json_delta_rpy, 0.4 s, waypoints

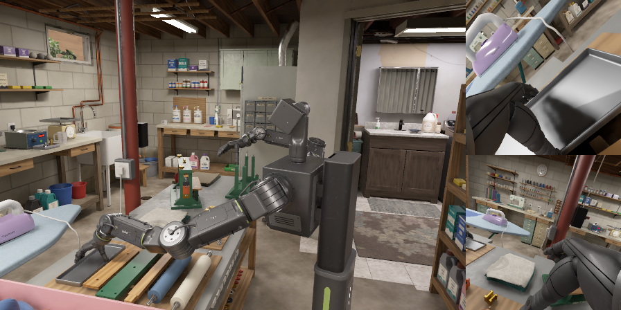R 502 -274 325, 13 52 -84, 95 18 26, 81, tips 13 -10 103, 18 89 104, 3 90 105, -11 90 102, -24 88 86. L 687 387 18, 0 0 -100, -96 -27 0, 81, tips 13 15 101, 18 -96 100, 3 -95 102, -11 -95 100, -23 -88 85. Base. Camera -300 1100 667, 48 -85 -20, -87 -49 2

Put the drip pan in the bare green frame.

{"right": {"position": {"x": 0.3, "y": 0.3, "z": -0.1}}, "left": {"position": {"x": 0.5, "y": 0.7, "z": 18.1}, "rotation": {"roll": 0.0, "pitch": 0.1, "yaw": 0.0}, "thumb": {"thumb_x": 0.2, "thumb_y": -18.1, "thumb_z": 4.2}, "index": {"index_x": 0.0, "index_y": 7.9, "index_z": 2.7}, "middle": {"middle_x": 0.0, "middle_y": 6.0, "middle_z": 1.0}, "ring": {"ring_x": 0.0, "ring_y": 3.4, "ring_z": 1.1}, "little": {"little_x": 0.1, "little_y": -0.2, "little_z": 0.1}}, "base": {"forward": 0.0, "left": 0.1, "turn_left": 0.0}}
